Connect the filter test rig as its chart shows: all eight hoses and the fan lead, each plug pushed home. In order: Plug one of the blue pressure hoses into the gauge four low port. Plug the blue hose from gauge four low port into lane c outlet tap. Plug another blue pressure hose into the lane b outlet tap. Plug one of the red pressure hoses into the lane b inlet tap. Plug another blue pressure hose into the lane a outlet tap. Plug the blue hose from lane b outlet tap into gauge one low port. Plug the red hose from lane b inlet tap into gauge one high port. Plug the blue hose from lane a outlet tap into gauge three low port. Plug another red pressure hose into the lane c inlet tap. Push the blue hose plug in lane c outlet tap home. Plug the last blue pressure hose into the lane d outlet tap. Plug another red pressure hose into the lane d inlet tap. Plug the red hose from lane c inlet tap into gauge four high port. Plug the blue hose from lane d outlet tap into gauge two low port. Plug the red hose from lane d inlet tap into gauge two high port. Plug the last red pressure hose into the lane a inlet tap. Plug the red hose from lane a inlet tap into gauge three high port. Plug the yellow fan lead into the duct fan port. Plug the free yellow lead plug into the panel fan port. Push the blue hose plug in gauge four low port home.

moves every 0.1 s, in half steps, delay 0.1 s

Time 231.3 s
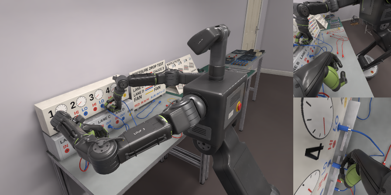C525 R425639520417552478539582543000t517537606i519553608m507545563r490543556l478542551e530596526 L439638428538589476447500415005t518467606i518438608m506456574r490460566l478461559e457602370

R505488506
R507486510
R505486512
hold
hold
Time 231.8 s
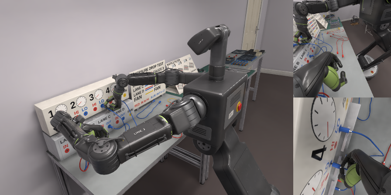C525 R426637521417552477539582542000t517537606i519553608m507545563r490543556l478542551e530595526 L439638428538589476447500415005t518467606i518438608m506456574r490460566l478461559e457602370

hold
hold
hold
R501494510
R498492513
R492492515
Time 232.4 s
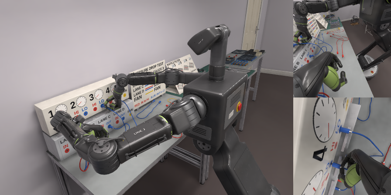C525 R425636521418552477539582542000t517537606i519553608m507545563r490543556l478542551e530595526 L439638428538589476447500415005t518467606i518438608m506456574r490460566l478461559e457602370

R488492517
R488492519
R488492522
R489494521
R489492521
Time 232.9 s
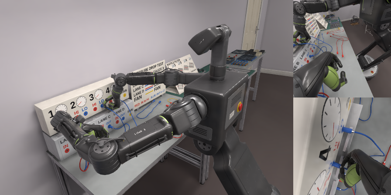C525 R424636522418552477540582542000t517538606i519555608m507545563r490543556l478542551e528594522 L439638428538589476447500415005t518467606i518438608m506456574r490460566l478461559e457602370

hold
hold
R498494518 L498500504
R507496513
R510498507
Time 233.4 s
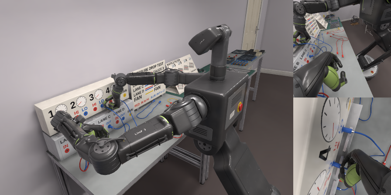C525 R424636522417551477539582542000t517538606i519555608m507545563r490543556l478542551e529595524 L439638428538589476447500415005t518467606i518438608m506456574r490460566l478461559e457602370

R513498505
R513496502
hold
hold
hold
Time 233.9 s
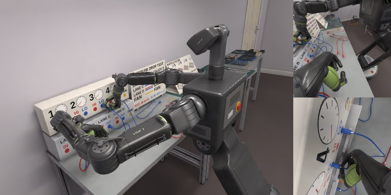C525 R425636522417551478539582543000t517537607i519554609m507545563r490543556l478542551e530595526 L439638428538589476447500415005t518467606i518438608m506456574r490460566l478461559e457601370

hold
R506496500
hold
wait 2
Rt502513492i503486491
Rt501510494i502490493m500500502r500500501l500499501
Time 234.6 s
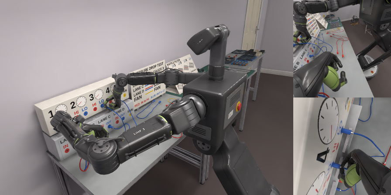C525 R425636522417551477539582543000t517538607i519554609m507545563r490543556l478542551e530595526 L439638428538589476447500415005t518467606i518438608m506456574r490460566l478461559e457601370

Rt501501498i501500497m500499506r500499504l501499504
Rt500494500i499508499m500498508r500498508l501498507
Rt499492501i497510499m500500506r500499505l500499504
Rt499492501i497509500m499500506
Rt500496500i499504500r500500502l500500502
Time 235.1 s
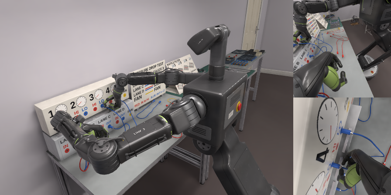C525 R425636522417551478539582543008t517530607i518564608m506543572r490541563l478540556e530595526 L439638428538589476447500415005t518467606i518438608m506456574r490460566l478461559e457602370

Rt500499499m500500502l500500502
Rm500500501
R517482492501492499500r500500502l500500501e505486512 L517502509499510501500
R536464483504484496500e519472532 L532508520497524506500
R563450485509474492500r500499501e529468549 L550516533498538510500
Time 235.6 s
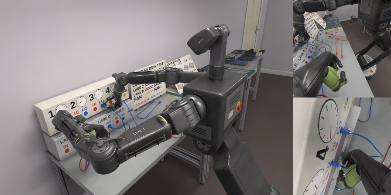C525 R430632520420554472537580548009t517529606i518565608m506543574r490541566l478540559e532592530 L443640431532590471437497423005t518467606i518438608m506456574r490460566l478461559e456602371

R587444490512466489500l501499501e545474562 L562520543498548513500
R602448506517462489500 L568522549498554513500
R608462522519464491500t500503500i500497500 L565524552498556513500
R613474534521466494500t500503499i500498499m500500499 L562526555501558510500e481520570
R612480541523466495500t500502500i500498500m500501500e587486567 L557524556504556510500e480506573
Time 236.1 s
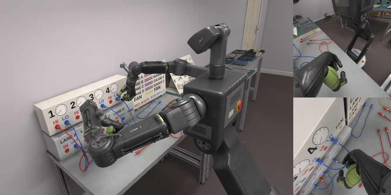C525 R458622524436566460524566571006t517532606i518563607m506543574r490540566l479539560e550587550 L458647445504592460407488465005t518467606i518438608m506456574r490460566l478461559e452607386

R610488545524466497500t500502499i500497499m500500499l500500499e591488560 L553526557505556509500e483494579
R607492548524466499500t500500501i500498501m500500501l500501500e599492553 L549526561505556506500e486482584
R606504552525466501500t501502499i501497499m500500499l500500499e604500548 L546528564506556503500e490482592
R604510556528466501500t500500501i500500501m500500501l500500501e610506539 L542528565506556500500e497484596
R600514557530466505500e616512531 L539530565504556499500e504484601
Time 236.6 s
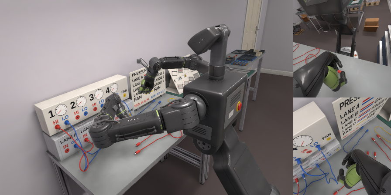C525 R484622537448575459501548587003t518533606i518560607m506543573r490540566l479539559e578585565 L468654461483593468402486511005t518467606i518438608m506456574r490460566l478461559e448604410

R596520559529464508500e624518521 L534536566504554499500e511486599
R593526558529464508500e630522510 L529542566503554494500e520498601
R590528558529464511500e633522499 L525548565500552492500e529504601
R583530557528466512500l500500499 L516556559495546488500e538516596
R575528551526470514500 L508560553493538487500e543518591
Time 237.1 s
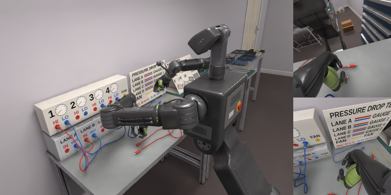C525 R509630553453581464467522592004t517533607i518561608m506543574r490540566l479539560e614591567 L475668480476595478418492557005t518467606i518438608m506456574r490460566l478461559e454604437

R557522537521476511500 L501552540493528490500e540514572
R536514524512482508500 L498536524495518494500e531514548
R518506511507490504500 L497520508496510496500e519510526
R506500503 L499506501e508504509
hold
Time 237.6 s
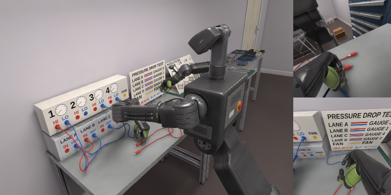C525 R518634560453581466453509588004t517533607i518561608m506543574r490540566l478539559e628592563 L475677486479595477428500569005t518467606i518438608m506456574r490460566l478461559e461607449

hold
hold
hold
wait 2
R499498493 L497500494
hold
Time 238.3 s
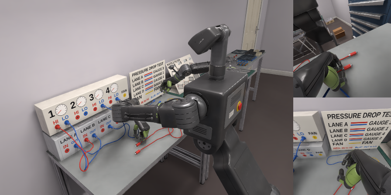C525 R518634560453581466453509588004t517533607i518561608m506543574r490540566l478539559e628592563 L475677486478595477428500569005t518467606i518438608m506456574r490460566l478461559e461607449

hold
hold
L503506494501498499500
L509516492501496499500
L510522490
L510520490
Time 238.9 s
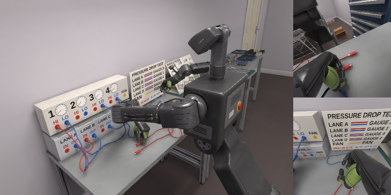C525 R518634560453581466453509588004t517533607i518561608m506543574r490540566l478539559e628592563 L476679485479595477426500568005t518467606i518438608m506456574r490460566l478461559e461609448

L507516493
L504512496
L497506491
L493502487
L492502488
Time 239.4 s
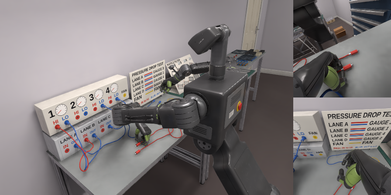C525 R518634560453581466453509588004t517533607i518561608m506543574r490540566l478539559e628592563 L476683484479595477426500568004t518467606i518439608m506456574r490460566l478461559e461611447

hold
Li500500501
Lt500496501i501505501
hold
hold
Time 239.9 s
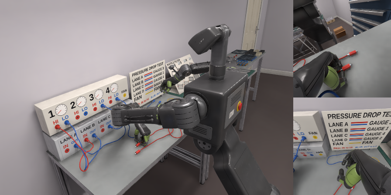C525 R518634560453581466453509588004t517533607i518561608m506543574r490540566l478539559e628592563 L476683483479595477426500568000t518464607i519442608m506456574r490460566l478461559e460610446

L500502497i500505500
Lt500501499i500503499
Lt500496496i501507496m500500497r500500498l501500498
Lt501491493i502510493r500500497
Lt501488493i502511493m500500497l501499497
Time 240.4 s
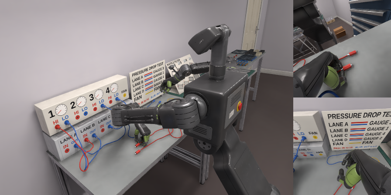C525 R518634560453581466453509588004t517533607i518561608m506543574r490540566l478539559e628592563 L476683483479595477426500568000t518464605i519445607m506456573r490460565l479461558e460611446

R500496497 L500496497t500493497i501507497m500500497r500500497
L500484497t500496499i500504499m500500497r500500497l501500498
L500470497m500500497l500500498
L500460497m500500497r500500497l500500498
L500458497t501495498i501505498m500500497l500500498e493474501
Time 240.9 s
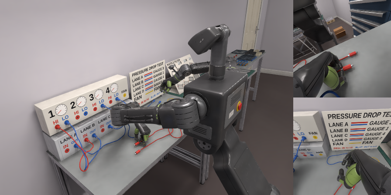C525 R518634560453582466453509588004t517533607i518561608m506543574r490540566l478539559e628592563 L476679483479595478426500568000t517463605i519446607m507456568r490460560l479460555e459608445

L500472497
Lm500500497r500499498l500499498
hold
hold
L499478493501488501500m500499499r499499499l500499499
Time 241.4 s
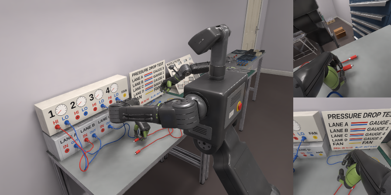C525 R518634560453581466453509588004t517533607i518561608m506543574r490540566l478539559e628592563 L476674483479595477426500568000t517464606i519446608m507456564r490459557l479459552e458606445

L495454488504474504500
L488432481505458506500
L485422475503446506500r500499499
L483424472501440504500t501494498i501506497e470462432
L480432472500436503500t501492497i501507496r500499499e474466431
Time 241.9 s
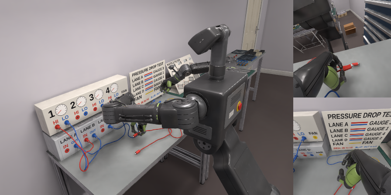C525 R518634560453581466453509588004t517533607i518561608m506543574r490540566l478539559e628592563 L473659479484595473408495538000t517464606i519446608m507455563r490458556l478458551e451597431

L477440472499434501500t501494498i501506497m500500499e478472430
L477448472497434500500e483478423
R500498497 L475454474499434499500e487482422
L475458474499432499500e491486420
L474464475499432499500e494488418
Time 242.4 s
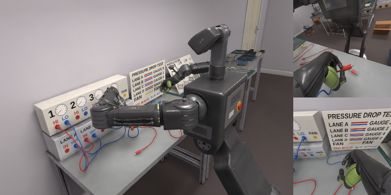C525 R518634560453581466453509588004t517533607i518561608m506543574r490540566l478539559e628592563 L468645472502594467403494477000t517463606i519446608m507455562r490457556l478458551e447591410

L474468475499432499500e501488419
L477474478499432499500e506492421
L477476481499432499500e510496423
L475480482499432499500e516494420
L477484484500432497500e518494426
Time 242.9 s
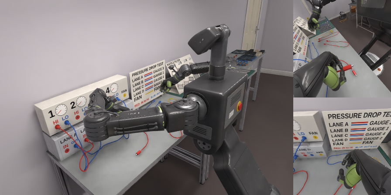C525 R518634560453582466453509588004t517533607i518561608m506543574r490540566l478539559e628592563 L462637466523594474437494423000t517463606i519446608m507455562r490457556l478458551e449589388

L479488484500430497500e522494427
L479490487499430499500
L479494489499432499500
L481496491499432499500t501494497
L483500494499430499500
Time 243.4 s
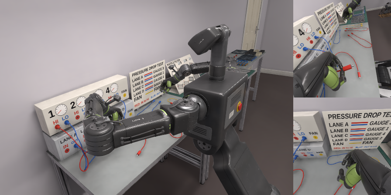C525 R518634560453582466453509588004t517533607i518561608m506543574r490540566l478539559e628592563 L456635464537593493497494400000t517463606i519446608m507455562r490457556l478458551e456588370

L483502497499430499500
L483504499497432497500
L486508502497432497500
L487512507499430496500t501492497i501508496
L487514509499430493500t501494497i501506496
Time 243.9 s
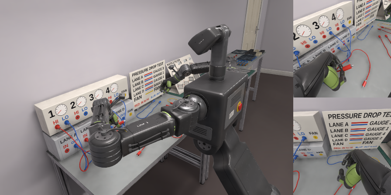C525 R518634560453582466453509588004t517533607i518561608m506543574r490540566l478539559e628593563 L452637464536592516558491419000t517463606i519446608m507455562r490457556l478458551e461589362

L487518512499430493500t502492497i502508496
L487520515500430494500t501494497i501507496e485496528
L488524519500430494500t501492497i501508496e476492542
L488526525502430493500t501491496i501509495e468500554
L489530529503432492500t502490495i502510494e466508570
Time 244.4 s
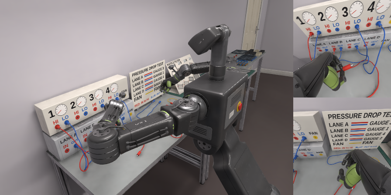C525 R518634560453582467453509588004t517533607i518561608m506543574r490540566l478539559e628592563 L447643470525590536594485471000t517463606i519446608m507455562r490457556l478458551e456589370

L489534532503432492500t502488494i502511493e466510581
L487538536503432492500t502487493i502512492e467512594
L489542541503434492500t502489494i501511493
L487548545506436492500t502488493i500512492
L484554550507438493500
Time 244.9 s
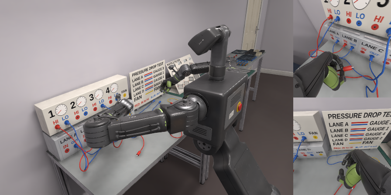C525 R518634560453582467453509588004t517533607i518561608m506543574r490540566l478539559e628593563 L443654480506587548592477531000t517462606i519446608m507455562r490457556l478458551e448594395

L478560556507442493500
L472564558509446495500e505542596
L465564560507458496500
L460560557506472497500e517552569
L465546541503486500500e517546547
